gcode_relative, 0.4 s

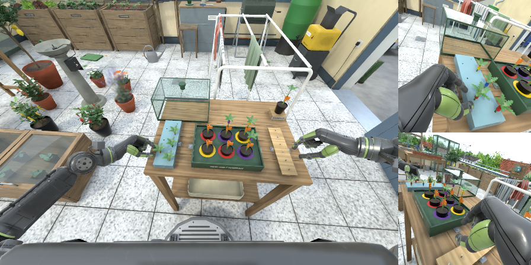R 352 -346 121, 2 57 -82, 75 53 39, 10, tips 15 29 124, 15 65 125, 6 43 74, -10 40 66, -21 39 59. L 402 190 48, 0 -82 -57, -100 0 0, 9, tips 15 -30 124, 15 -65 126, 6 -43 74, -9 -40 66, -22 -39 60. Base. Head 0 52. Camera 96 -1 549, 62 0 -78, 0 -100 0

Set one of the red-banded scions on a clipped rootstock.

T1 G91 G1 X0.0 Y0.0 Z0.0 A0.0 B0.0 C0.0 S9.1
T2 G91 G1 X-0.7 Y-22.7 Z-0.4
